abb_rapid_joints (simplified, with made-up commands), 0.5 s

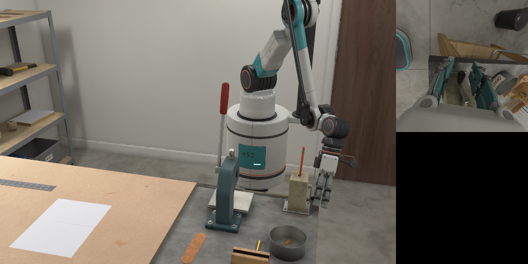R joints -39 41 155 162 -77 -48, 544 313 46, 37 -10 -92, 93 0 37, 46. Torso joints 206. Camera 1811 274 837, -87 -28 -40, -29 96 -2
MoveAbsJ [-38.7,40.9,154.9,161.7,-76.7,-48.1], v10, fine, tool0;
g_MoveTo 45.7;
Set_torso [206.4];

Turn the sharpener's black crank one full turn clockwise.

MoveAbsJ [-38.7,41.0,154.7,161.7,-76.8,-48.2], v10, fine, tool0;
g_MoveTo 0.0;
